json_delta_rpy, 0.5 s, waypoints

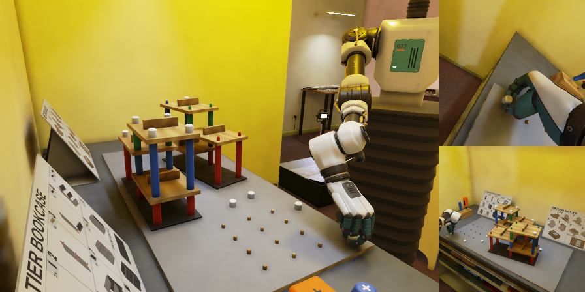R 620 -1 33, 1 0 -100, 50 86 0, 16, tips 15 28 124, 24 61 126, 6 59 126, -10 40 66, -21 39 59. Base. Camera 1311 93 450, -78 -55 -30, -58 81 1

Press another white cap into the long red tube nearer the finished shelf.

{"arm": {"position": {"x": -0.1, "y": 0.1, "z": -0.3}, "rotation": {"roll": 0.3, "pitch": 0.7, "yaw": -0.5}, "grip": 0.00, "thumb": {"thumb_x": 1.5, "thumb_y": 18.1, "thumb_z": -5.6}, "index": {"index_x": -2.0, "index_y": -9.3, "index_z": -3.5}, "middle": {"middle_x": -0.2, "middle_y": -7.6, "middle_z": -4.0}, "ring": {"ring_x": 0.1, "ring_y": -0.1, "ring_z": -5.3}, "little": {"little_x": 1.0, "little_y": 0.0, "little_z": -3.6}}, "base": {"forward": 0.4, "left": 0.6, "turn_left": 0.0}}
